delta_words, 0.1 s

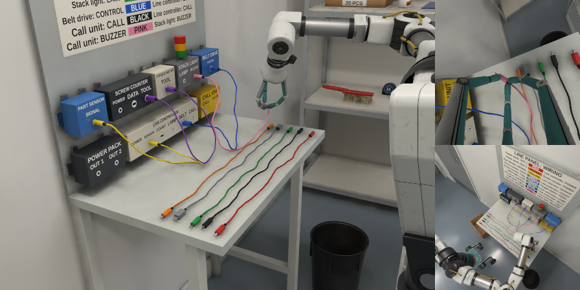R 151 493 1418, -9 86 50, 16 51 -85, 14, tips 0 -25 200, 8 3 198, -6 4 198. Base. Camera 584, -2 41 91, 100 4 0

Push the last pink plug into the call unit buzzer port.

R right 5 up 1 away 10 tipaway 1 ccw 13 tipleft 1 close 14i490499497m510500497 B500500500
